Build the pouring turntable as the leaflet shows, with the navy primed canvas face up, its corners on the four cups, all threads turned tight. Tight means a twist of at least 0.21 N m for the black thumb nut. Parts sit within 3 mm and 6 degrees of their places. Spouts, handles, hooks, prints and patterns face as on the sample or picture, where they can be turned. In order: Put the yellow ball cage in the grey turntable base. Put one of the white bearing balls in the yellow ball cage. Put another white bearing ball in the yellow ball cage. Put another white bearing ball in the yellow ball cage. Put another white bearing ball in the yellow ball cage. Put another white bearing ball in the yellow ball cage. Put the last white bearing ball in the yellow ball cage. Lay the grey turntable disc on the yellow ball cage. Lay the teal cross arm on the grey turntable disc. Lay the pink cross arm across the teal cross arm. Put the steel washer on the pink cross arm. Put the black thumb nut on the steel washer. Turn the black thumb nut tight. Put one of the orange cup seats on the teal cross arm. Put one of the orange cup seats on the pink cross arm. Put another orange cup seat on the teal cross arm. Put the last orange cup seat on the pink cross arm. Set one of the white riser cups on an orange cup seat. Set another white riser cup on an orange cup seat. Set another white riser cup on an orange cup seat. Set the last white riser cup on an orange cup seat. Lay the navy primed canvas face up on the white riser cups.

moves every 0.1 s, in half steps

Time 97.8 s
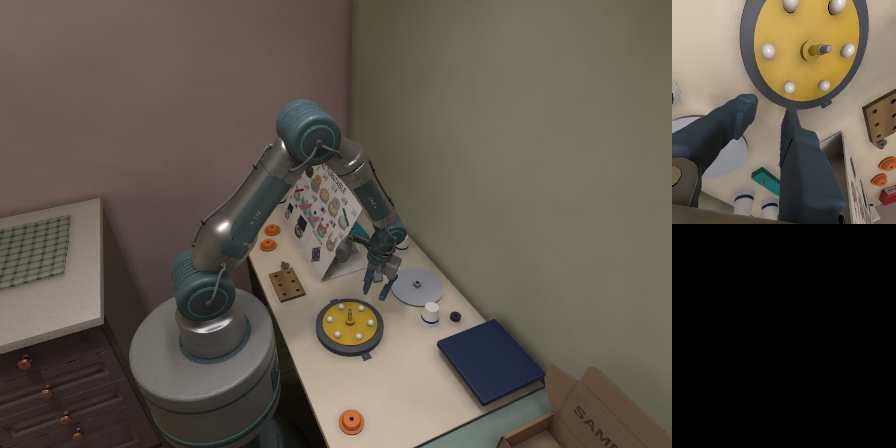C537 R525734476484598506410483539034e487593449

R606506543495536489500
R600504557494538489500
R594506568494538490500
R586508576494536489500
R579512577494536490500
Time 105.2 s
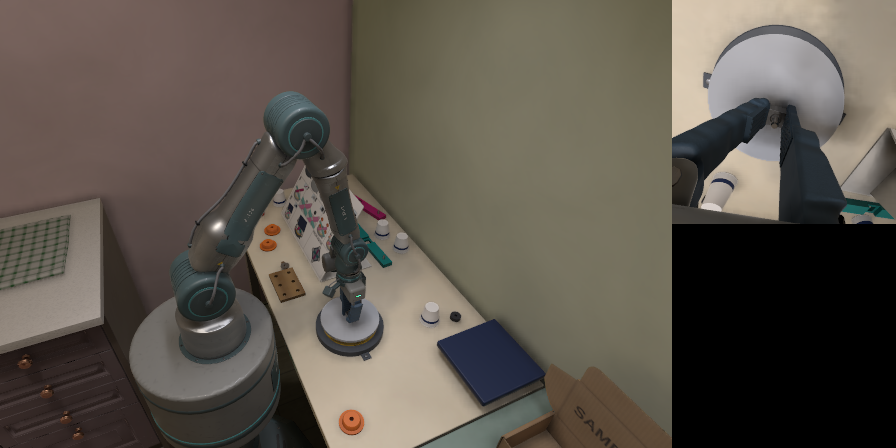C537 R509742461500600500460500592019e481588447

R498502499
hold
hold
R499500497500500500511
hold
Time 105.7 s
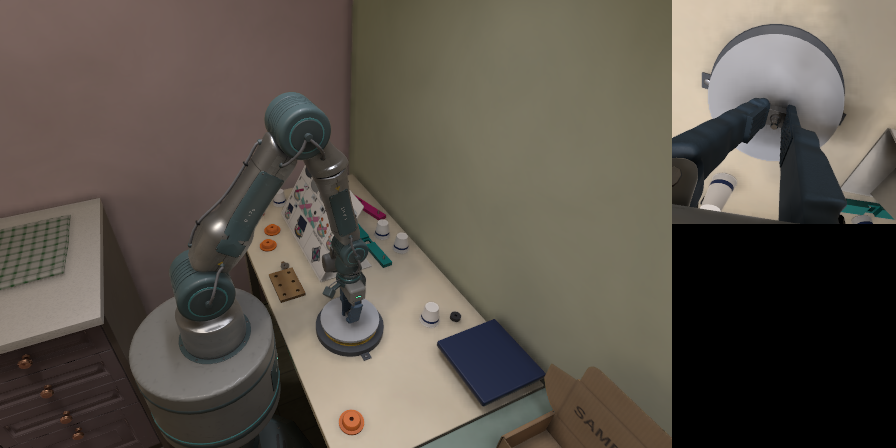C537 R509742461500600500460500592019e481588447

hold
hold
hold
hold
R497486501500500500515
R497468503
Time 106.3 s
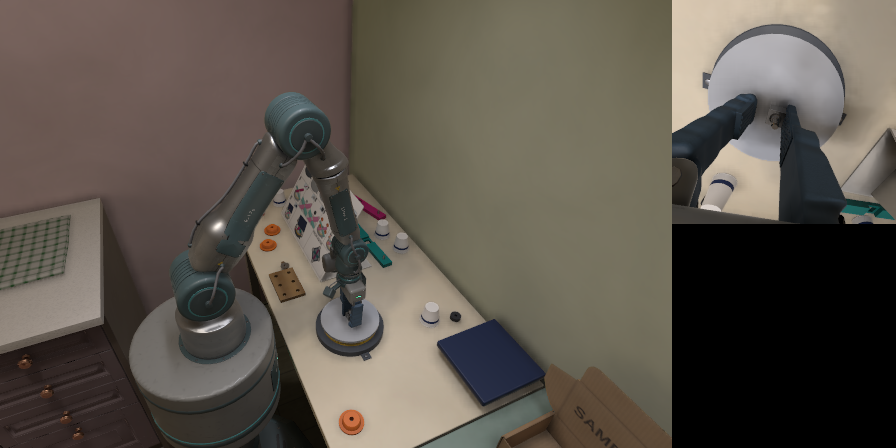C537 R509742461500600500460500592044e481588447

R497446503
R497434501500504500500
R507436505500516500500
R518448510502530501500
R532466517504536501500
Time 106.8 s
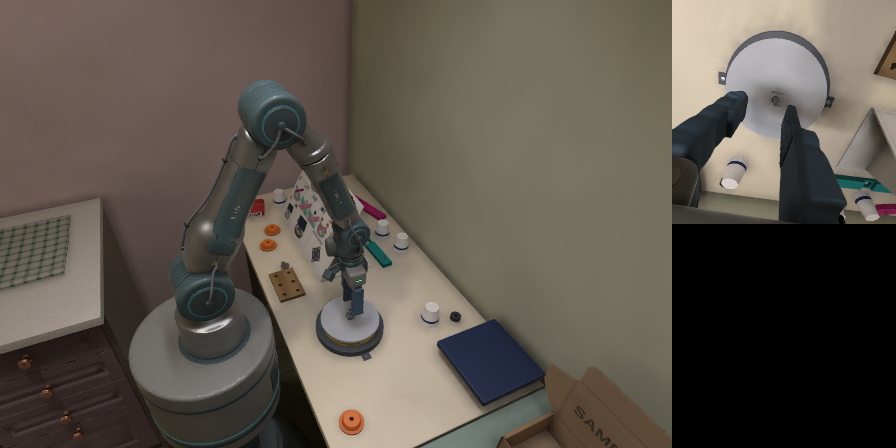C537 R511728462500600500470500595045e470580442

R544480520504538501500
R548492524502540500500
R548498525502540500500
R548500525502538498500
R549502525504538498500
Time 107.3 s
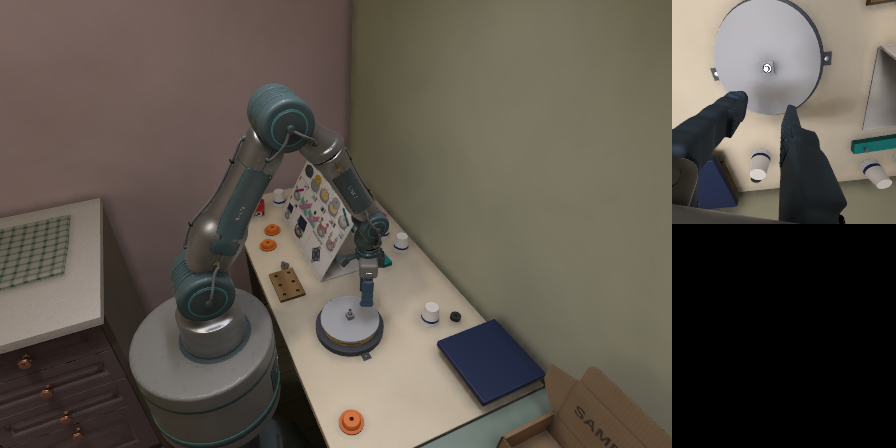C537 R523726469500600502504498600045e474583444

R549504526504538498500
R549506525504538500500
R549506524504538499500
R550504525503540497500
R549504526503540497500
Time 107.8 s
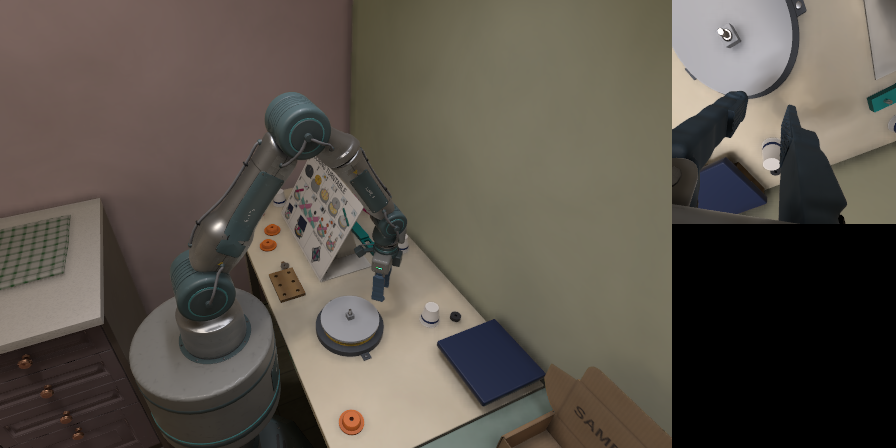C537 R536728475502600505538495592045e482588447

R548504528504538498500
R547504528504538498500
R546504531502538496500
R541504535502538496500
R538506539503538498500
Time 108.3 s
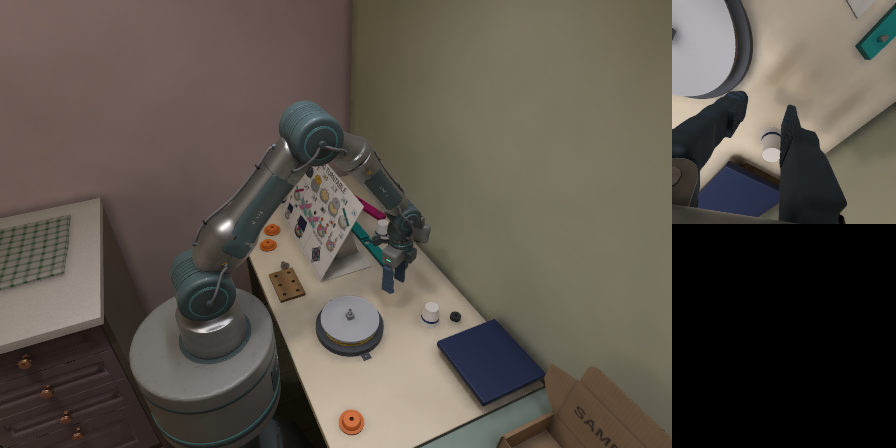C537 R548730483505600505567493574045e488594452

R535506541503538497500
R532506548503538497500
R526508559503532497500
R521510573502524497500
R506512590501514498500
